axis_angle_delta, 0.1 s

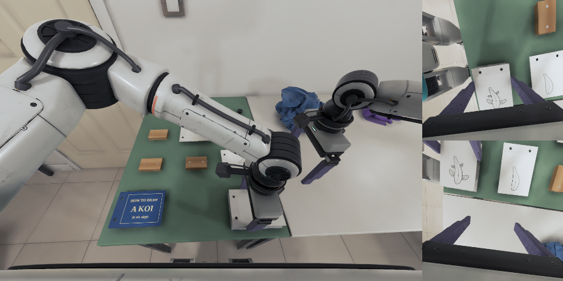R 413 -282 88, 0 0 -100, 100 4 0, 128. L 283 -106 53, 0 0 -100, 100 3 0, 104. Base. Head 0 50. Camera 147 0 510, 64 0 -77, 0 -100 0

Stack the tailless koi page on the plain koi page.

right position: 0.0 0.0 0.0
left position: 0.0 0.0 -1.3; rotation: 0.99 -0.11 0.02 0.2; gripper: 9.3
base: 0.0 0.0 0.0
